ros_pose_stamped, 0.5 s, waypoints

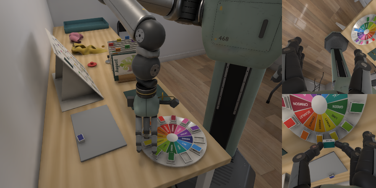R 506 -165 65, 1 0 -100, 85 53 0, 27, tips 0 -23 145, 23 86 142, 0 21 146, -23 78 145. L 443 200 319, 0 0 -100, 0 -100 0, 126, tips 0 76 145, 23 -74 147, 0 -74 147, -23 -74 147. Base. Camera 886 87 515, -68 -48 -56, -56 83 -3
right_pose: {position: {x: 0.5061, y: -0.1652, z: 0.0645}, orientation: {x: 0.487, y: 0.873, z: 0.000, w: 0.003}}
right_gripper: {position: 0.0265}
right_thumb: {thumb_x: 0.0000, thumb_y: -0.0228, thumb_z: 0.1448}
right_index: {index_x: 0.0230, index_y: 0.0858, index_z: 0.1416}
right_middle: {middle_x: 0.0000, middle_y: 0.0214, middle_z: 0.1463}
right_ring: {ring_x: -0.0230, ring_y: 0.0776, ring_z: 0.1454}
left_pose: {position: {x: 0.4430, y: 0.1996, z: 0.3190}, orientation: {x: -1.000, y: 0.000, z: 0.001, w: 0.000}}
left_gripper: {position: 0.1261}
left_thumb: {thumb_x: 0.0000, thumb_y: 0.0757, thumb_z: 0.1449}
left_index: {index_x: 0.0230, index_y: -0.0740, index_z: 0.1466}
left_middle: {middle_x: 0.0000, middle_y: -0.0740, middle_z: 0.1466}
left_ring: {ring_x: -0.0230, ring_y: -0.0740, ring_z: 0.1466}
base: {forward: 0.0000, left: 0.0000, turn_left: 0.000}

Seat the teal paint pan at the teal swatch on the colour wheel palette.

right_pose: {position: {x: 0.4986, y: -0.0472, z: 0.0592}, orientation: {x: 0.361, y: 0.933, z: 0.004, w: 0.003}}
right_gripper: {position: 0.0121}
right_thumb: {thumb_x: 0.0000, thumb_y: -0.0160, thumb_z: 0.1428}
right_index: {index_x: 0.0230, index_y: 0.0837, index_z: 0.1428}
right_middle: {middle_x: 0.0000, middle_y: 0.0125, middle_z: 0.1438}
right_ring: {ring_x: -0.0230, ring_y: 0.0772, ring_z: 0.1455}
left_pose: {position: {x: 0.4429, y: 0.1996, z: 0.3191}, orientation: {x: -1.000, y: 0.000, z: 0.001, w: 0.000}}
base: {forward: 0.0000, left: 0.0001, turn_left: 0.000}
